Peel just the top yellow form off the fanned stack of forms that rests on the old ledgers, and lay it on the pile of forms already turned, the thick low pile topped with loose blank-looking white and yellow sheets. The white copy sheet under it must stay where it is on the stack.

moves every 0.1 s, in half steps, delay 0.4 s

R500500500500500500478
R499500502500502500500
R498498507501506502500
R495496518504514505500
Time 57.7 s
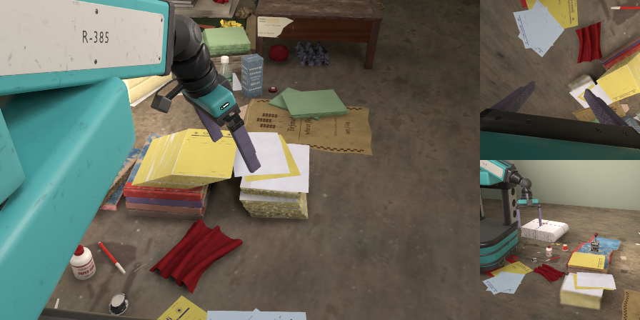C536 R499632437532593516445505583128e469557404

R492494529507522508500
R488494537507528510500
R487492541507532510500
R487492546508534512500
R487492546508534512500
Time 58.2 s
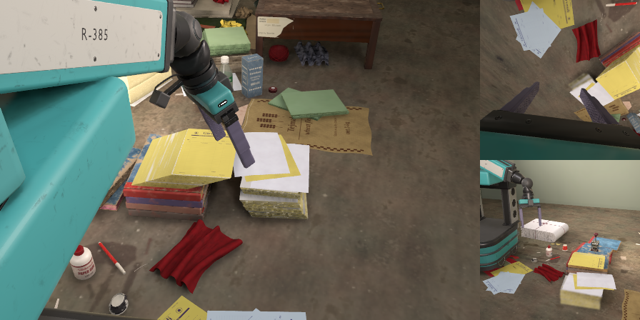C536 R498631440531594515451502587106e469557406

R487492546510534512500
R487492546510534512500
R487492546508534512500
R487492546508534512500
R487492546510534512500
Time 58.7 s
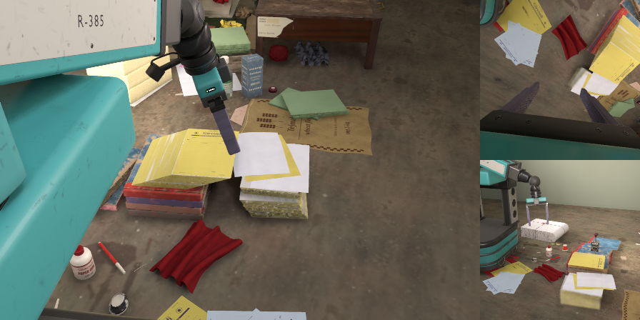C536 R494629451526596513480492598106e470555418

R485492546510534512500
R485490546508534512500
R487490546508534512500
R487492546510534512500
R487492546510534512500
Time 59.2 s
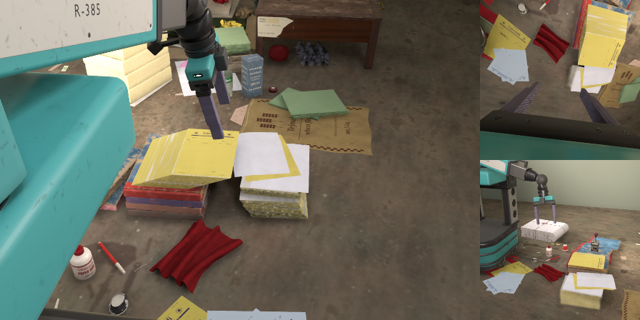C536 R491627463519597514513484598106e471553429

R487490548510534514500
R487490548508534512500
R487492548508534512500
R487492548510534512500
R487492546510534512500
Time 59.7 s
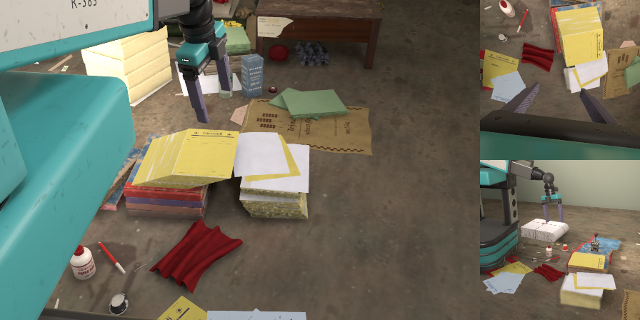C536 R487625476513598516545480587106e471551440

R487490546508532512500
R487490548508532512500
R487490548510534512500
R487490548510534512500
R487490548510534512500
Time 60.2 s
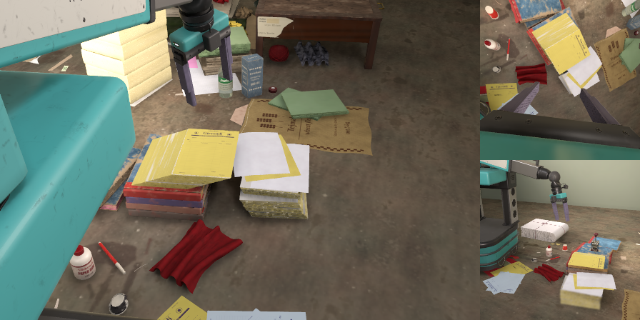C536 R483623488508598520572480566106e472549449

R487492548508534512500
R487492548508534512500
R489490547510534512500
R489490547510534512500
R488490545510534512500
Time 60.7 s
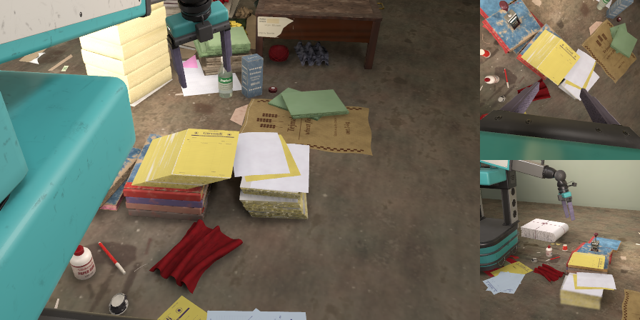C536 R480620501505596526591485539106e471548458

R487492546508532512500
R489492541507528510500
R491492534507524508500
R495494525506518507500
R498496515503510503500
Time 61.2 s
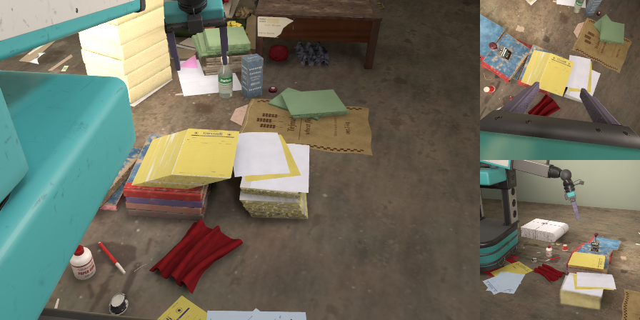C536 R477618514504595532600494507106e470547466

R500498508501506502500
R499498502
hold
hold
hold
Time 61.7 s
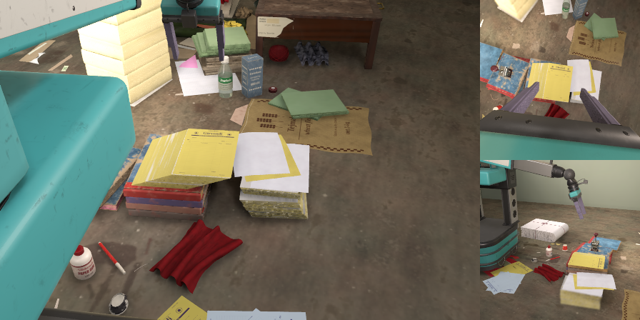C536 R475617521504593536600500490106e468547471

R500502500
R500510500e501512498
R500520500e501522498
R502530499e502532499
R502538499e500540500
R500546500e500548500
R500552500e502552499
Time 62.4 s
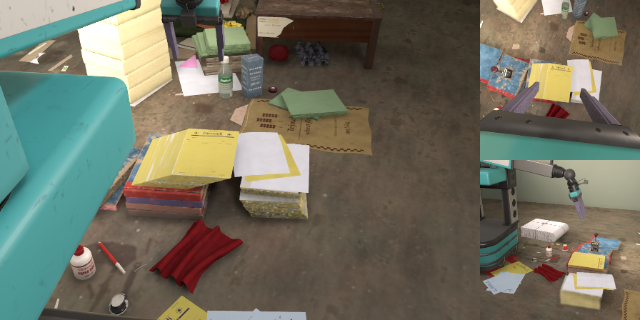C536 R475617521504593536599500489106e468548472

R500554500e500554500
R500550500e502550499
R500544500e499546498
R500536500e500538500
R500538500e500540500
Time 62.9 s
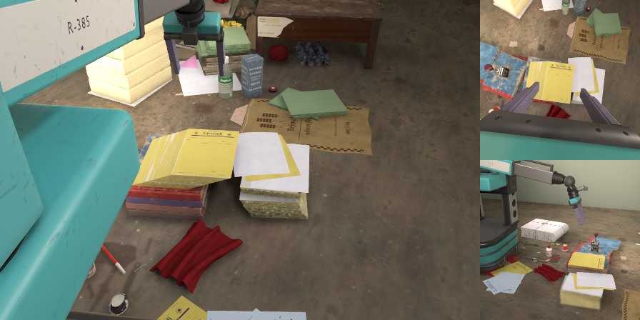C536 R475629521504593535599500489106e468559472

R500546500e500548500
R500548500e500548500
R500542500e499544498
R500534500e499536498
R500530500e499532498
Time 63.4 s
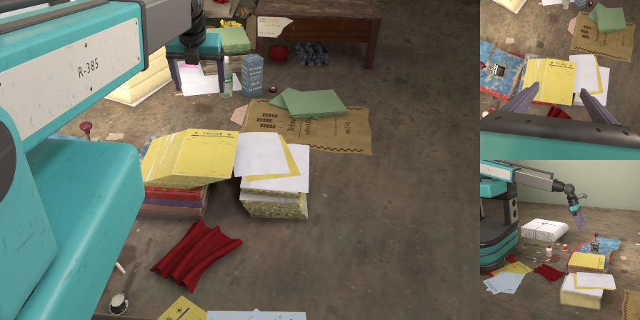C536 R475641521504593536599500489106e468571472

R500526500e499530498
R500534500e499536498
R500528500e499530498
R500520500e499524498
R500528500e499532498
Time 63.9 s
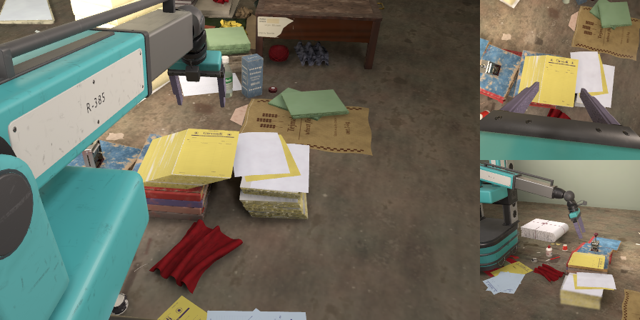C536 R475651521504593536599500489106e468581472

R500542500e499544498
R500538500e500540500
R500538500e499540498
R500534500e499536498
R500528500e499530498
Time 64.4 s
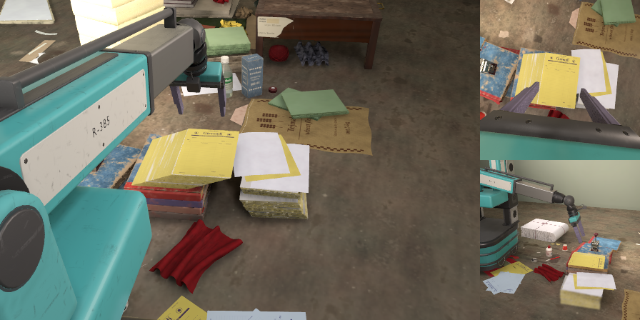C536 R475659521504593536599500489106e468589472

R500524500e501526498
R500516500e501518498
R502508499e501512498
R502520499e501524498
R500532500e499534498
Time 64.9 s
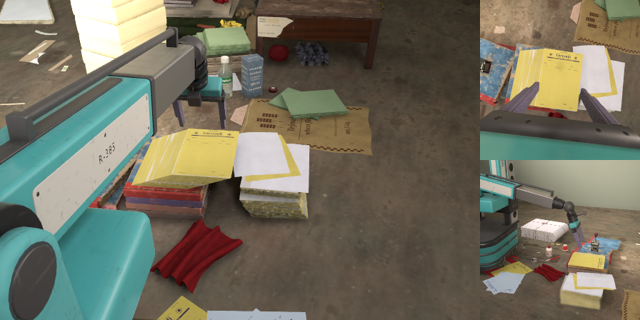C536 R475669521504593536599500489106e468598472

R500526500e499528498
R500516500e499520498
R500510500e499514498
hold
hold
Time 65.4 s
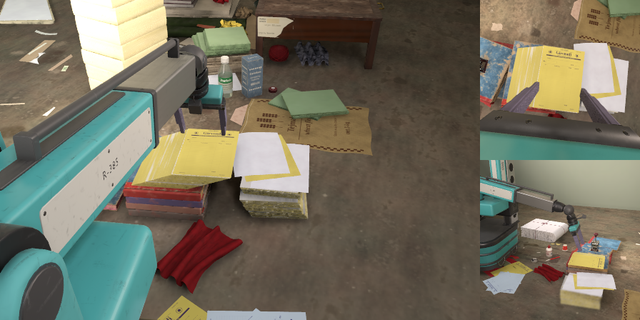C536 R475674521504593535599500489106e468604472

hold
hold
R502508506
R503518516
R505534530
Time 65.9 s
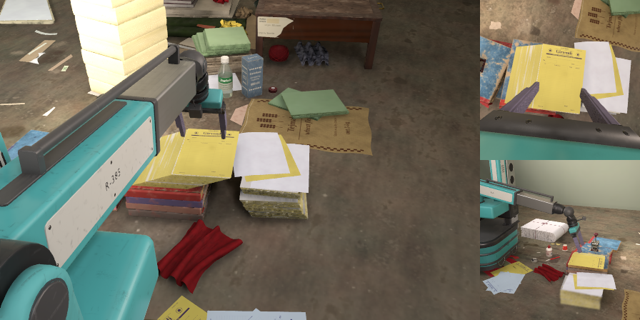C536 R475676521504593536599500489106e468607472

R505548538
R508558541
R507560538
R504554528
R503542516
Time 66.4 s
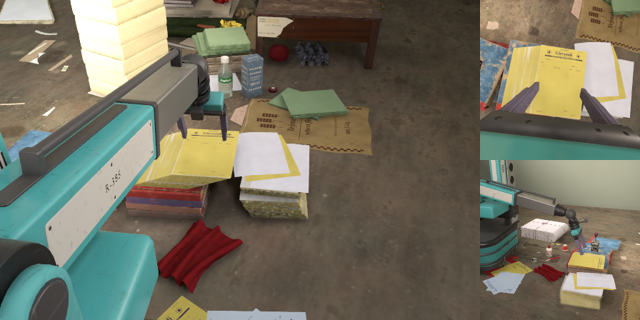C536 R476682525504593535599500489106e468610475

R502528508502500499500
R501520504
R501514502
R500508500
R500504500
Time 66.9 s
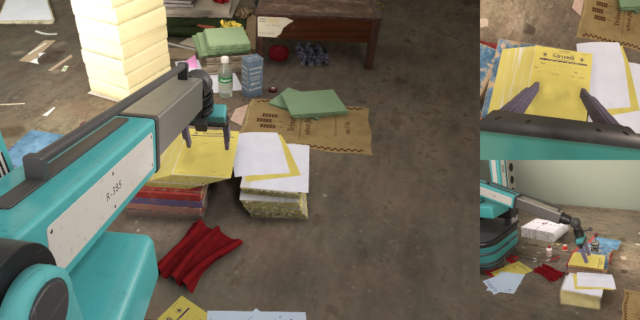C536 R477695533504593535599500489106e470623484

R500504500
hold
hold
R500506500498500501490
R500506500498500501490
R500506500498500501490
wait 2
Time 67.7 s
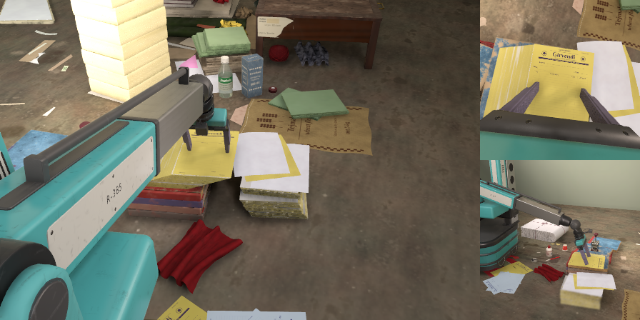C536 R477698533504593536599500489106e470626484

R500506500498500501490
R500506500498500501490
R500506500498500501490
R500506500498500501490
R499506498498500501490
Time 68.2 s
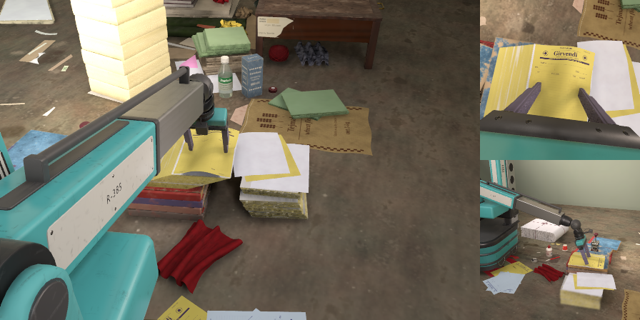C536 R477698533504593535599500489097e470626485

R499506498498500501490
R499506498498500501490
R500506500498500499490
R500506500498500499490
R499506498496500501490
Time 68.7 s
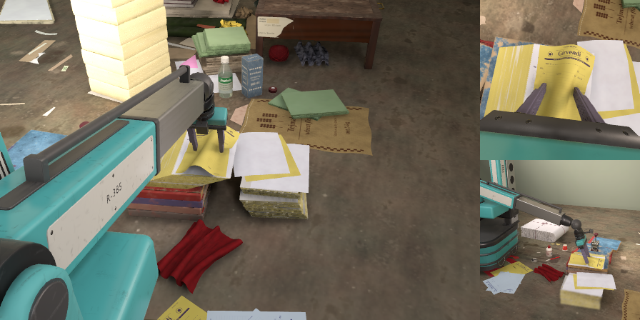C536 R477698533503594534599500489069e470625486

R499506498496500501490
R500504500498500501490
R500500500500500500496
R502488499
R502474499502500499497
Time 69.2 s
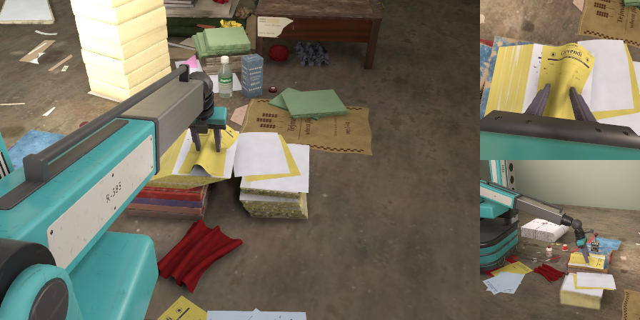C536 R477698533503595532599500489043e470625487

R504452501502500499490
R506434500504500499500
R511430501504500501509
R515440500504500501500
R515458502
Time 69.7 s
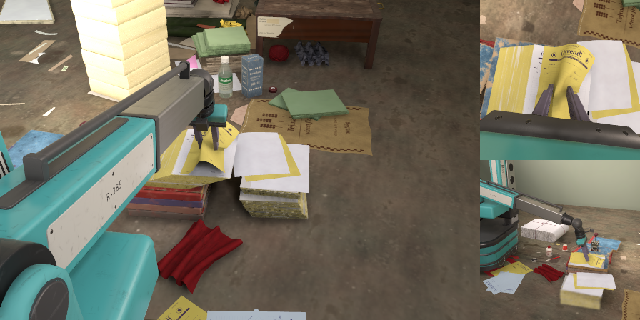C536 R477695533504594533599500489035e470623487

R510476499
R506490500
hold
hold
hold
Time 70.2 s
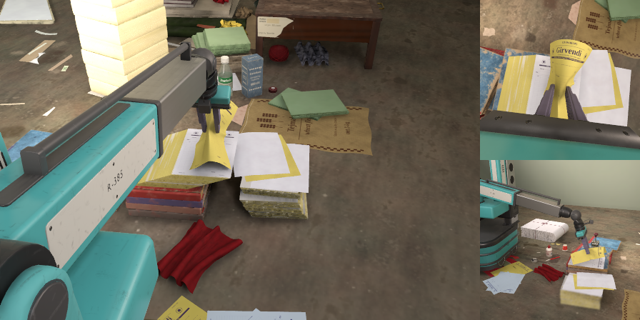C536 R480679533504593536599500489037e473609484

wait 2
R510500499
R527500498
R551498497502502499500
R574498497502504499500
R593498495500504500500
R603498494500504500500
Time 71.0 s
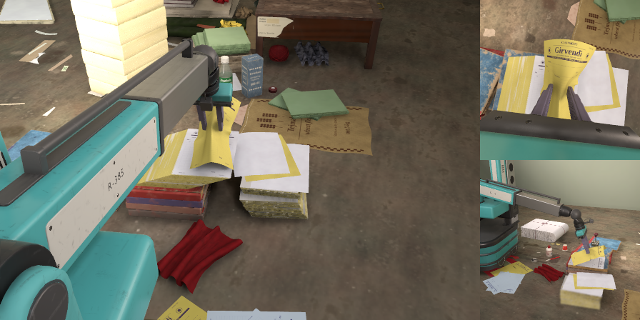C536 R482678533504593536599500489037e474609484

R605498494502506499500
R605502494
R599520496
R589542496500502500500
R560570497
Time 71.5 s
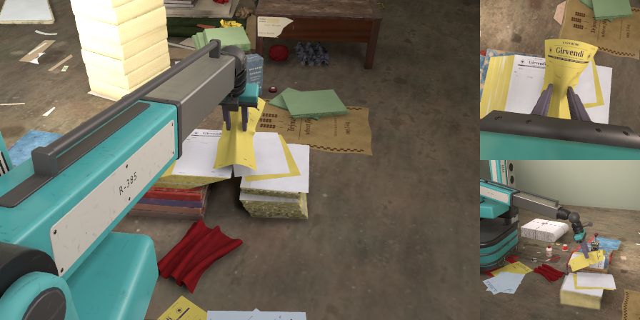C536 R502678532505593536599500487037e491609483

R534588496
R514588498
R504574499
R498556501
R500542500
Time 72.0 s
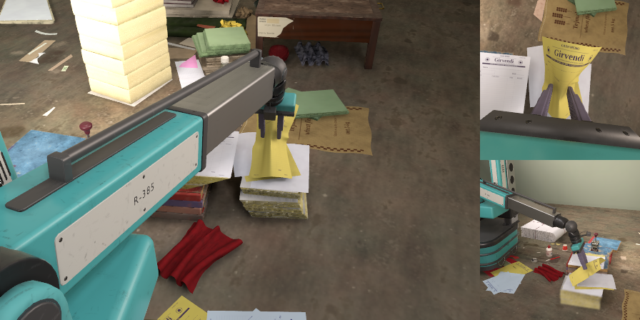C536 R525686531505593537599501484037e512616483

R500528500
R500520500
R500512500
R500508500
hold
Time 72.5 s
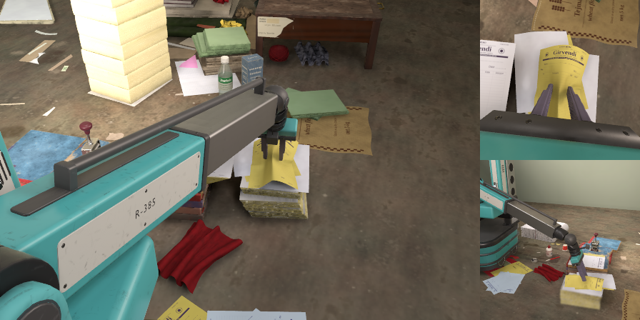C536 R527705531506593537599500484037e514632483

R500504500
hold
hold
hold
hold
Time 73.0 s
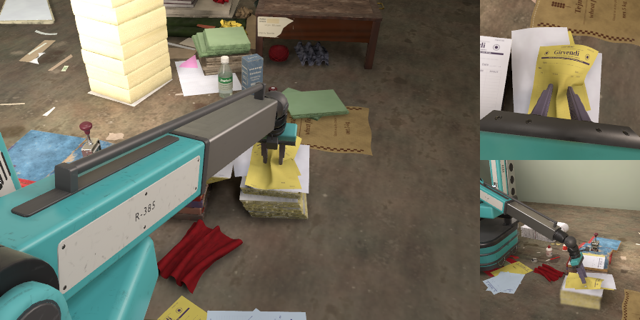C536 R527708531506593537599500484037e514635483

R500500500500500500540
R500500500500500500540
R500500500500500500540
R500500500500500500540
R500500500500500500529
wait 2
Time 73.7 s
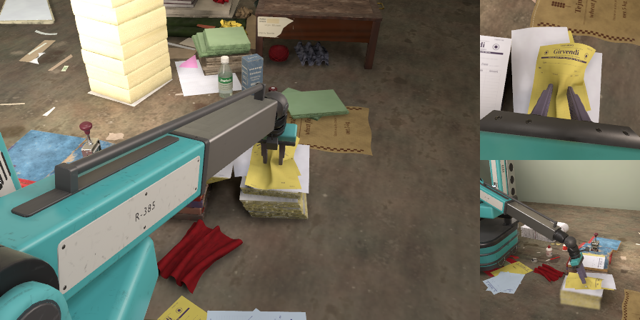C536 R527708531506593537599500484038e513636483

hold
R499496498
R501488496
R501472489
R503456482
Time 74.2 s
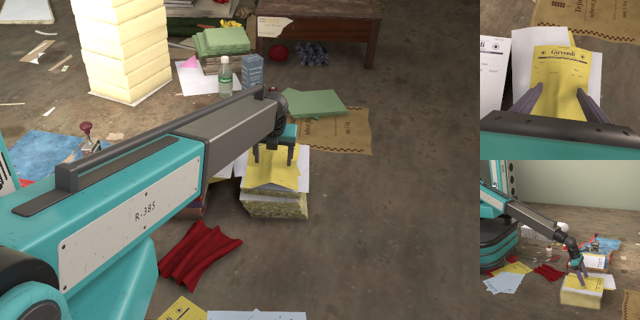C536 R527708531506593537599500484088e513636483

R503440476
R503426470
R503422470
R504432472
R504450478
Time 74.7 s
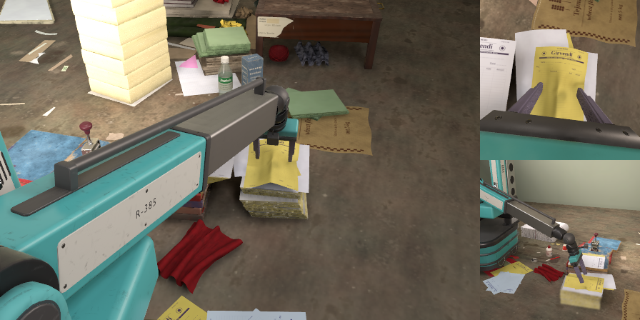C536 R527701528506593537599500484088e514631481

R502468487
R500482494
R501492498
hold
hold
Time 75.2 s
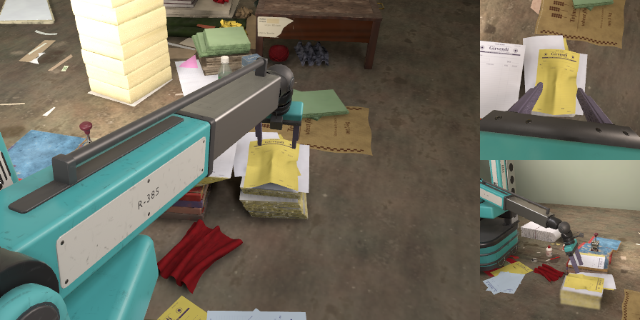C536 R528684521506593537599500484088e514615473

hold
hold
hold
hold
hold
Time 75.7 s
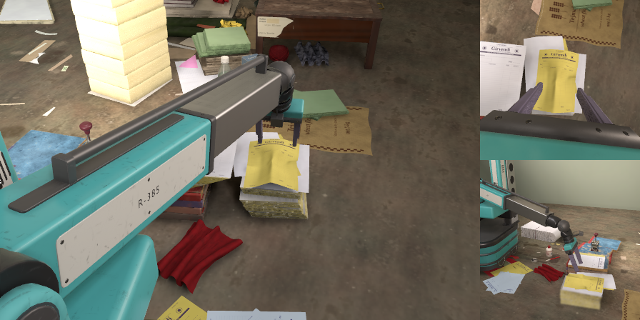C536 R528683520506593537599500484088e514613472

hold
hold
hold
hold
hold
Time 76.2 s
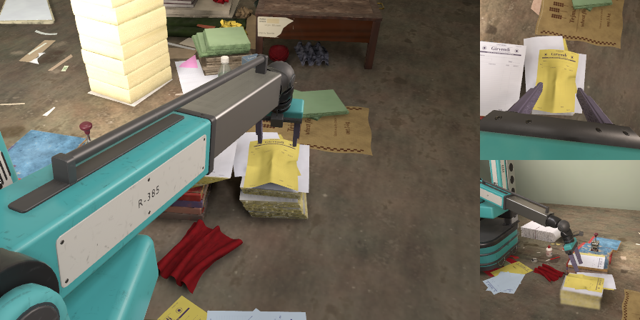C536 R528683520506593537599500484088e514613472

done
